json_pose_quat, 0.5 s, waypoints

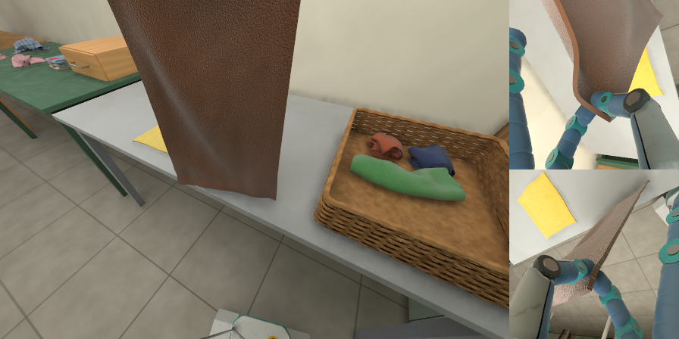R 456 37 492, 20 32 -93, -98 9 -18, 0, tips 0 -9 120, 83 0 119, 0 3 117, -75 0 122. L 470 289 493, 37 -20 -91, -93 -7 -36, 0, tips 0 6 120, 76 0 122, 0 -5 120, -84 0 118. Base. Head 13 46. Camera 155 18 432, 68 15 -72, 22 -98 0
{"right": {"position": [0.456, 0.037, 0.492], "rotation": [0.187, -0.673, 0.714, 0.048], "gripper": 0.000, "thumb": [0.000, -0.009, 0.120], "index": [0.083, 0.000, 0.119], "middle": [0.000, 0.003, 0.117], "ring": [-0.075, 0.000, 0.122]}, "left": {"position": [0.470, 0.289, 0.493], "rotation": [0.055, -0.702, 0.679, -0.208], "gripper": 0.000, "thumb": [0.000, 0.006, 0.120], "index": [0.076, 0.000, 0.122], "middle": [0.000, -0.005, 0.120], "ring": [-0.084, 0.000, 0.118]}, "base": [0.000, 0.000, 0.000], "head": [0.221, 0.798]}

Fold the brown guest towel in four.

{"right": {"position": [0.474, 0.032, 0.482], "rotation": [0.213, -0.671, 0.710, 0.018], "thumb": [0.000, 0.010, 0.107], "index": [0.085, 0.000, 0.117], "middle": [0.000, -0.018, 0.099], "ring": [-0.076, 0.000, 0.122]}, "left": {"position": [0.487, 0.292, 0.484], "rotation": [0.094, -0.695, 0.685, -0.199], "thumb": [0.000, -0.013, 0.106], "index": [0.076, 0.000, 0.121], "middle": [0.000, 0.022, 0.096]}}
